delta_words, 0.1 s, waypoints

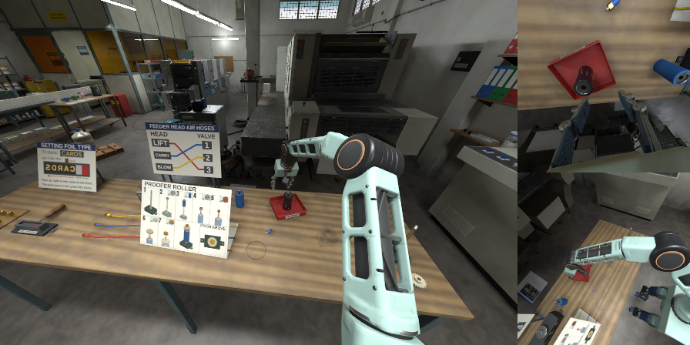R 116 561 710, -5 94 35, -99 -1 -12, 66. Base. Camera 729, 0 56 83, 100 0 0

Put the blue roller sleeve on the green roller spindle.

R left 80 up 11 away 9 ccw 11 open 4 B500500500
